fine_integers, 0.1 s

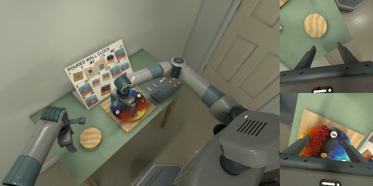R 586 -50 47, 0 0 -100, 98 22 0, 123. L 584 286 155, 0 0 -100, -90 44 0, 80. Base. Camera 198 318 980, 35 -47 -81, -73 -68 8
58632,-4987,4720,19633,24506,-8,12294,58379,28624,15516,-16674,26618,-49,8003,0,0,0

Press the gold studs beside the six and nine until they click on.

58544,-5044,3142,19629,24528,-49,12362,58579,28626,15470,-16685,26635,-30,8003,8,13,3
